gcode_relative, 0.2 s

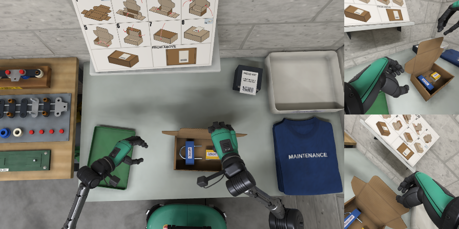R 601 -27 347, 30 6 -95, 92 25 30, 13, tips 15 33 124, 21 61 126, 4 61 126, -13 62 121, -28 64 110. L 536 230 244, -4 -63 -78, -97 21 -12, 39, tips 15 -20 124, 21 -74 125, 4 -74 125, -13 -75 121, -27 -77 109. Base. Camera 494 112 1211, 20 1 -98, 3 -100 0

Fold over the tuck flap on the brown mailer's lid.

T1 G91 G1 X17.5 Y24.2 Z-6.3 A1.0 B0.3 C-6.9 S14.1
T2 G91 G1 X16.8 Y-14.4 Z-1.2 A-3.9 B2.3 C4.6 S39.6
